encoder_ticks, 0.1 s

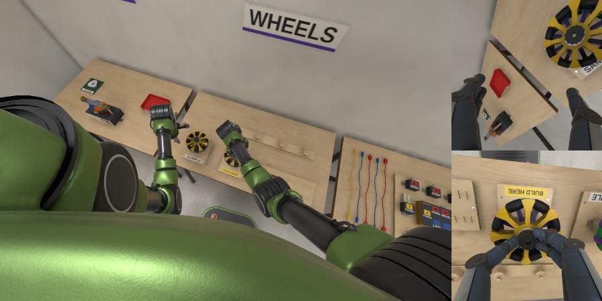R joints -41 23 55 -28 -101 -52, 471 65 133, 0 8 -100, -6 100 8, 21, tips 0 -19 144, 12 17 146, -12 19 146. L joints 24 0 101 0 -106 0, 489 405 217, 51 23 -83, -75 -34 -56, 126, tips 0 75 145, 12 -74 147, -12 -74 147. Torso joints 832. Base. Camera 90 18 1034, 39 11 -92, 27 -96 0
1578,2314,2679,1728,901,1457,21,0,-19,144,12,17,146,-12,19,146,2324,2044,3193,2048,842,2049,126,0,75,145,12,-74,147,-12,-74,147,832,0,0,2048

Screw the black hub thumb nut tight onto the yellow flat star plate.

1603,2362,2606,1865,812,1736,6,0,5,132,12,-2,138,-12,-2,138,2323,2044,3193,2048,842,2049,126,0,75,145,12,-74,147,-12,-74,147,832,0,0,2048
